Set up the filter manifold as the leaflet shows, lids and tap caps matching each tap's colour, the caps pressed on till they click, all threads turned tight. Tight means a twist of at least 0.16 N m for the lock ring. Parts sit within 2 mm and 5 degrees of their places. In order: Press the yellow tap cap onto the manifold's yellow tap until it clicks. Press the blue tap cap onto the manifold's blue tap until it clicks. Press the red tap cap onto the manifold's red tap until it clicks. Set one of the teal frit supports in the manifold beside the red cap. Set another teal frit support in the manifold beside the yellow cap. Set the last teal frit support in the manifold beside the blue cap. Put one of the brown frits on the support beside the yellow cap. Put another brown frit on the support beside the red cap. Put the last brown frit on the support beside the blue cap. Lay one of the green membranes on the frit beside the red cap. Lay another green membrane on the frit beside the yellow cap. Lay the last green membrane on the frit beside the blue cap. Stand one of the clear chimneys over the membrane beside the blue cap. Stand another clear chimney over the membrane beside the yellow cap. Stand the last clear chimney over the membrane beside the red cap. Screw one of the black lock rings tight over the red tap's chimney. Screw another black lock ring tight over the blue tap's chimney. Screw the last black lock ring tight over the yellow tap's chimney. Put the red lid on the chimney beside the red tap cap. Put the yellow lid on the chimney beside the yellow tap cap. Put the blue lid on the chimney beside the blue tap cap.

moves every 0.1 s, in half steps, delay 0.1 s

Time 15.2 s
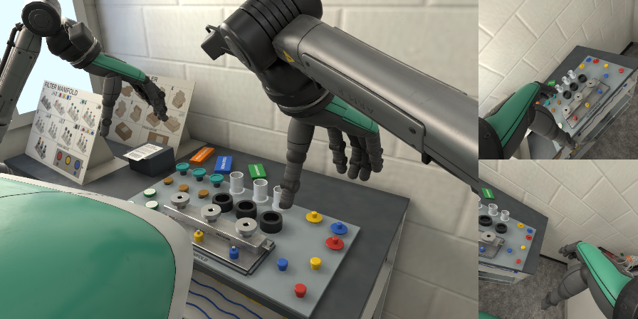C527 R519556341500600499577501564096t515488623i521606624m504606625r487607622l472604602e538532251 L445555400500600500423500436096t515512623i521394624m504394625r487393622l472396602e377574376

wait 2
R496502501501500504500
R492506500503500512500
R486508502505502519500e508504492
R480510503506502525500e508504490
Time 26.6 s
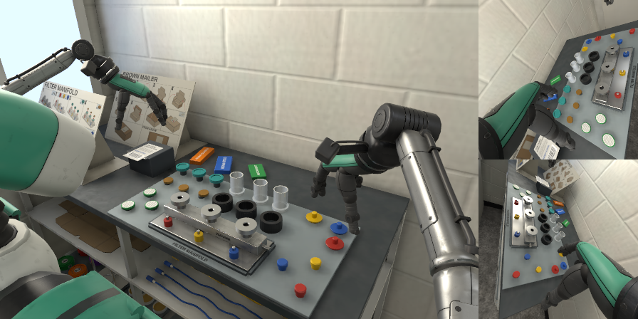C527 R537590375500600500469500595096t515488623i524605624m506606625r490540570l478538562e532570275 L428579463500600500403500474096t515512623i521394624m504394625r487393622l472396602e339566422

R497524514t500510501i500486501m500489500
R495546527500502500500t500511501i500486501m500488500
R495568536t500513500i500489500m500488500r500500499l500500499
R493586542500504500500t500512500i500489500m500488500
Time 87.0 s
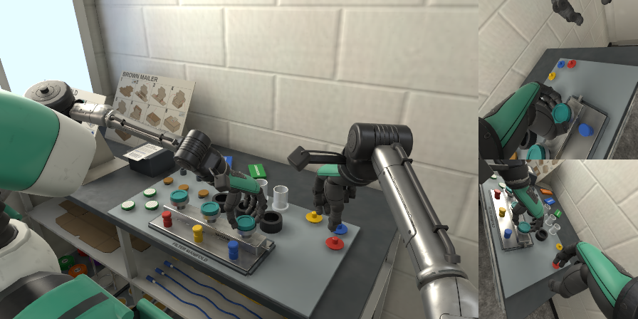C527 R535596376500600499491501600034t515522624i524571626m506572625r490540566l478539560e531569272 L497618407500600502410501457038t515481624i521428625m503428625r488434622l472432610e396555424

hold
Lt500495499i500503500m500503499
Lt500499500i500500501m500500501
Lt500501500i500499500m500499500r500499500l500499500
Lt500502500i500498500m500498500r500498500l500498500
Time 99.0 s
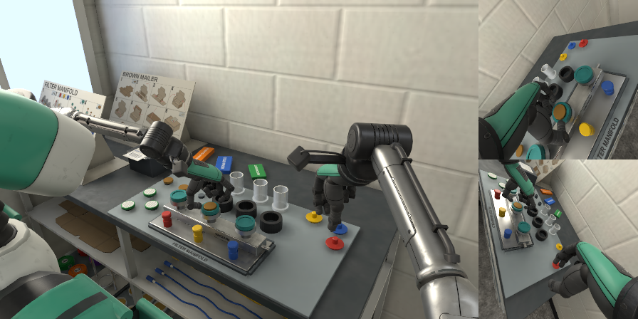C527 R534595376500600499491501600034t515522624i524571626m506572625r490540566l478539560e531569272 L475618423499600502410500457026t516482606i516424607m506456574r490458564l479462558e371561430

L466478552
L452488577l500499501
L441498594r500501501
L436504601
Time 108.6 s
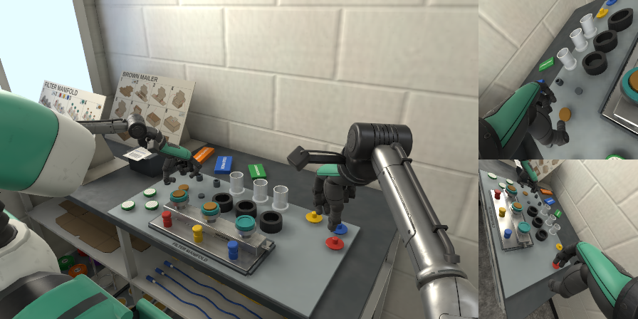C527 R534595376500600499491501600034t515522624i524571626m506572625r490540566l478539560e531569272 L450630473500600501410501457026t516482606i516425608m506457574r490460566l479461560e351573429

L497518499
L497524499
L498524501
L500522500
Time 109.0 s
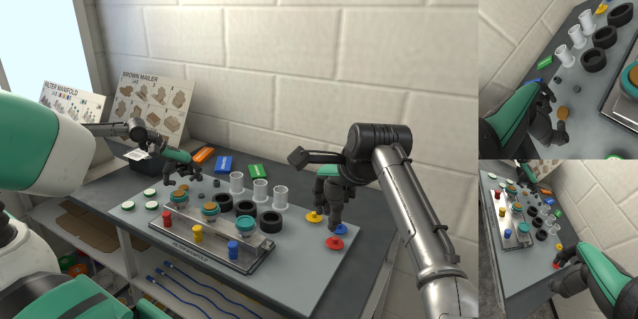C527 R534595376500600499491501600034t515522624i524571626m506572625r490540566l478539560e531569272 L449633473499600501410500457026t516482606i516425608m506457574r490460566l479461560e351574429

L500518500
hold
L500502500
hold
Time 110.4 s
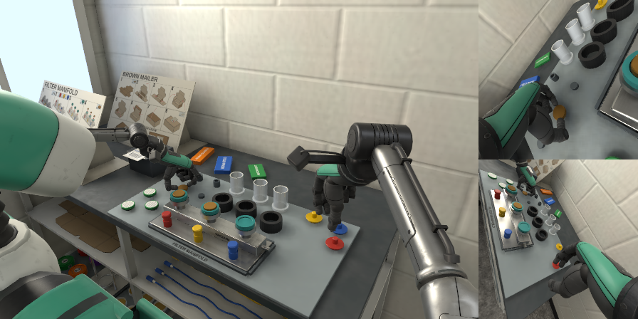C527 R534595376500600499491501600034t515522624i524571626m506572625r490540566l478539560e531569272 L449637473499600501410500457017t517478607i518435608m506457574r490460566l479461560e352575429

Li500505500
Li500505500
Lt500498500i500501499
Lt500495499i501503498m500500497r500500498l501499498
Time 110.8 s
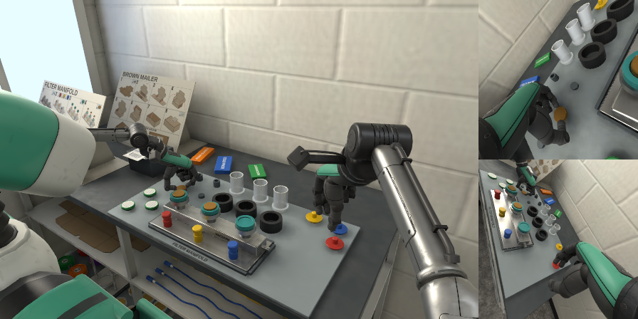C527 R534595376500600499491501600034t515522624i524571626m506572625r490540566l478539560e531569272 L449637473500600501410500457018t517482607i518440608m507457574r490460566l479461560e352575429

Lr500500497l501500497
L500492500t500495499i501505498m500500497
L500478500m500500497r500500497l500500497
L507458489
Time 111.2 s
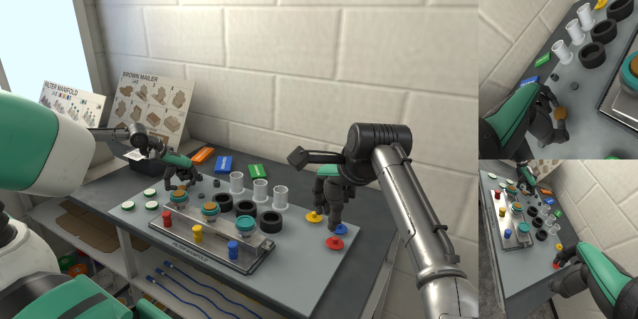C527 R534595376500600499491501600034t515522624i524571626m506572625r490540566l478539560e531569272 L449636473499600501410500457016t517479607i518438609m507457571r491460563l479461557e352575429

L520438471m500500497r500500497l500500498
L536430449m500500497r500500497l500499498e514468500
L551436430e524462501
L558448416t499498498m500499498r499499498l500499498e534464502
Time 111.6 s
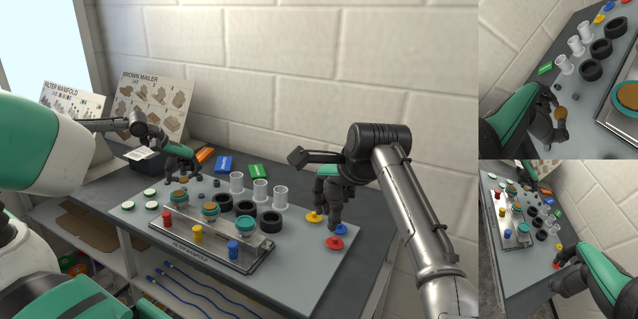C527 R534595376500600499491501600034t515522624i524571626m506572625r490540566l478539560e531569272 L453625467500600501410500457016t517478608i518437609m507457567r491460560l479461555e353571429

L564460410498500501500e543470504
L565470407e547472503
L566476406m500500499r500498499l500499499e555468501
L568478405
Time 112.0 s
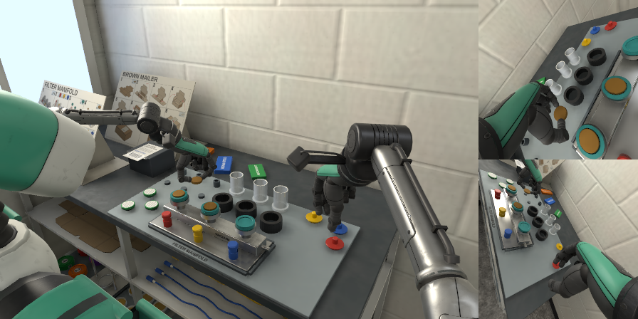C527 R534596376500600499491501600034t515522624i524571626m506572625r490540566l478539560e531570272 L467616449499600501410500457017t517479608i518437609m507456565r490459558l478460553e361564429

L567486404
L567490404
L567494404e580474488
L565500407e582478484
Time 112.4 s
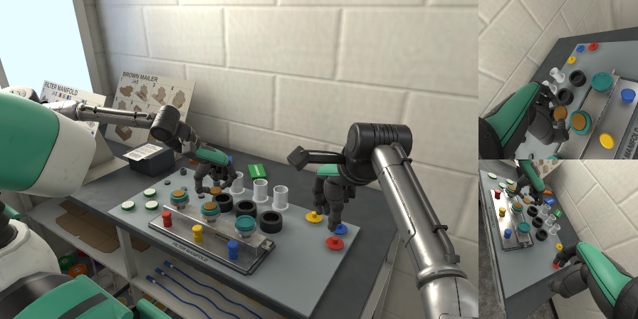C527 R534595376500600499491501600034t515522624i524571626m506572625r490540566l478539560e531569272 L481613429499600501410500456017t517479608i518437609m507456565r490458557l478459552e375558429

L561506412e578484482
L548512430e565492483
L532516454e544496487
L516516476e526502493
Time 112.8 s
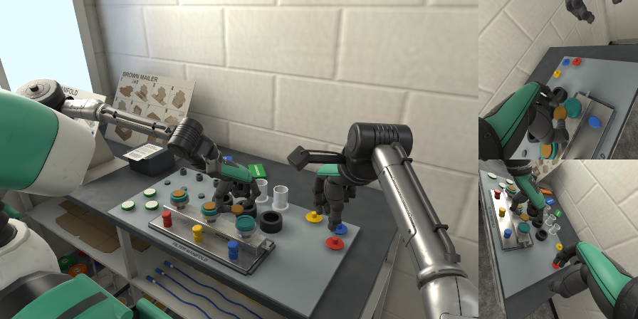C527 R535595376500600499491501600034t515522624i524571626m506572625r490540566l478539560e531569272 L494614410499600501410500456017t517479608i518437609m507456565r490458557l478459552e392554425

hold
hold
hold
hold
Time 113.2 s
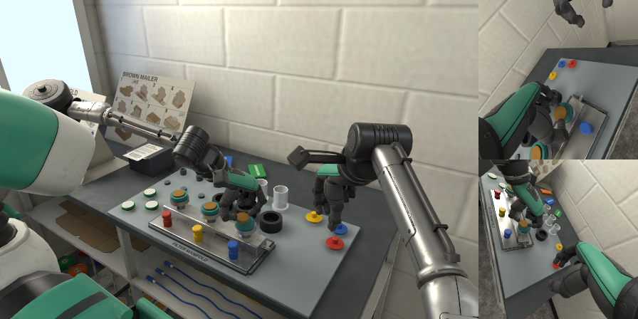C527 R534595376500600499491501600034t515522624i524571626m506572625r490540566l478539560e531569272 L496616407500600501410500456017t517479608i518437609m507456565r490458557l478459552e395555424

L505502504
L507506507
L507510507501500497500
L504510507
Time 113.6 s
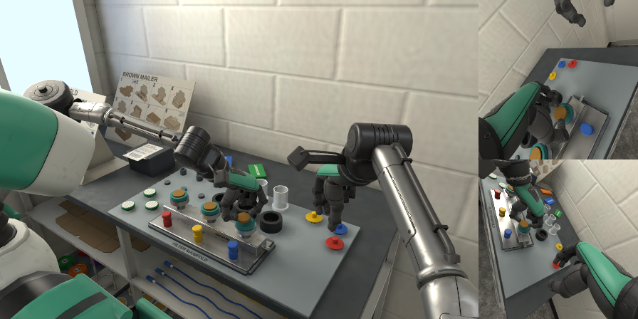C527 R534595376500600499491501600034t515522624i524571626m506572625r490540566l478539560e531569272 L497616408500600501410500457017t517479608i518437609m507456565r490458557l478459552e395555424

L502512503
L500512500
hold
hold
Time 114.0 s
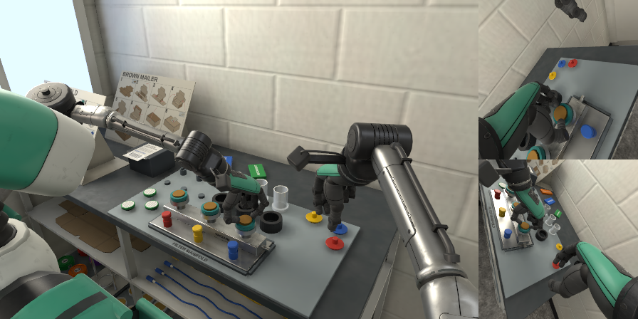C527 R534595376500600499491501600034t515522624i524571626m506572625r490540566l478539560e531569272 L498619409501600501410501456017t517479608i518437609m507456565r490458557l478459552e396557425

Li501505498
Lt500499499i500502499
Lt500501500i500499500
Lt500502500
Lt500503500i500498500
Lt500503500i500497500
Lt499505501i499493500m500500502r500501501l500501501
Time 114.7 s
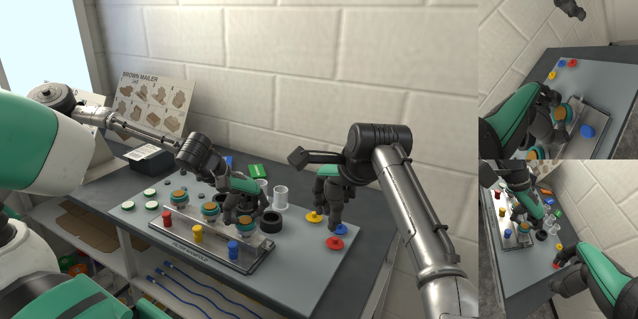C527 R534595376500600499491501600034t515522624i524571626m506572625r490540566l478539560e531569272 L498619409501600502410501457019t517480607i518436609m507456565r490458557l478459552e396557425

Lt498508506i498485499m500501505r500500502l500501504
Lt498505504i498488499m500500506r500502506
Lt498504503m500500506
Lm500500505r500500504l500500502
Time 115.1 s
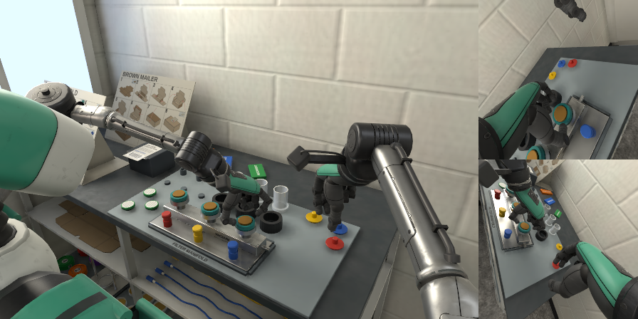C527 R534595376500600499491501600034t515522624i524571626m506572625r490540566l478539560e531569272 L498619409501600501410501456033t515487612i516422608m507456570r490459561l478460556e396557424

Lt500499497r500500502
L498494501t501497496r500500502l500500502
L495484503500502500500t501497496r500500502
L489474509t501498498r500500502l501501502
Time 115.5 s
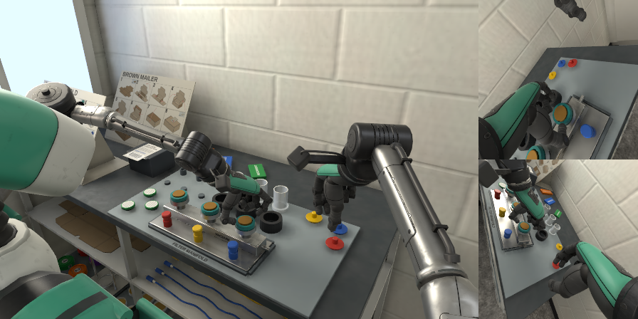C527 R534595376500600499491501600034t515522624i524571626m506572625r490540566l478539560e531569272 L498619409501600501410501457031t515486609i516422608m507457574r490460565l478460558e395557425

L468472527500504500500
L446476546500508500500e431498515
L425484561500510500500e412508518
L414492570501512502500e397520517
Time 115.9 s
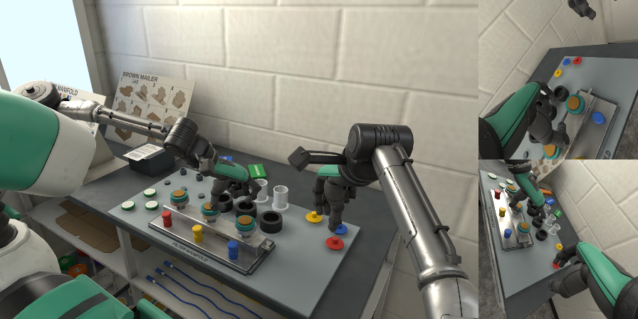C527 R535596376500600499491501600034t515522624i524571626m506572625r490540566l478539560e531569272 L489613416501600502408502461030t516485607i516422608m507457574r490460566l479461559e387556427

L411500573501512502500e398522510
L411506573500512500500
L414506573500512500500
L412512574499512503500
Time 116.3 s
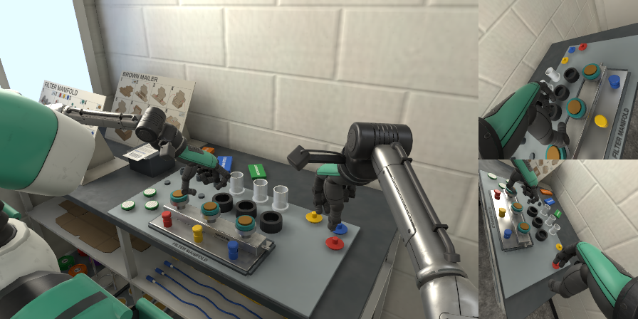C527 R534595376500600500491501600034t515522624i524571626m506572625r490540566l478539560e531569272 L470614431501600502405502469030t516485607i516422608m507457574r490460566l479461559e365561429

L412512574499512503500
L412516574500510500500e426532480
L414518573500510500500e435528479
L414520570501512502500e444528479
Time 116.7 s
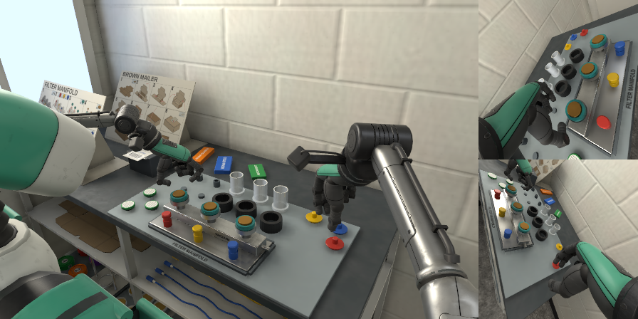C527 R534596376500600499491501600034t515522624i524571626m506572625r490540566l478539560e531569272 L451617447501600501403501477030t516485607i516422608m507457574r490460566l479461559e347569427

L414524570501512502500e451526479
L416530569501512502500e459524481
L424534564501512502500e472520485
L435538555500510500500
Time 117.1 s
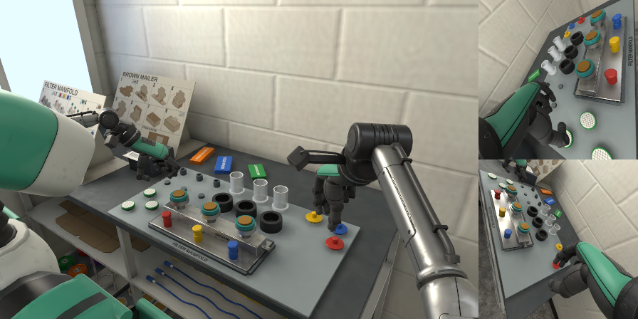C527 R534595376500600499491501600034t515522624i524571626m506572625r490540566l478539560e531569272 L433623462500600501401501485030t516485607i516422608m507457574r490460566l479461559e336575422

L457534537500508500500
L478528518
L493516507
L498504501
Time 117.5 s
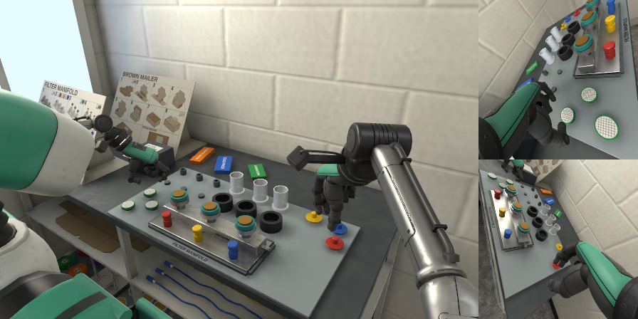C527 R534595376500600499491501600034t515522624i524571626m506572625r490540566l478539560e531569272 L425630469500600501401500490030t516485607i516422608m507457574r490460566l479461559e333578421

hold
hold
L498504497
L496510493498502501500
L497516495
